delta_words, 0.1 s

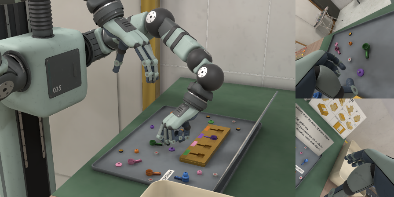R -30 271 845, 0 100 0, 84 0 -55, 81, tips 13 -10 103, 18 89 104, 3 90 105, -11 90 102. L 65 520 991, 1 100 2, 91 -2 42, 14, tips 14 -21 91, 14 -58 92, 5 -37 62, -8 -34 55. Base. Camera 549, 0 36 93, 100 1 0

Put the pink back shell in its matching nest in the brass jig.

R right 0 L left 47 down 3 near 22 cw 4 tipleft 1 close 1t500500500i500500500m500500499r500500500 B500500500
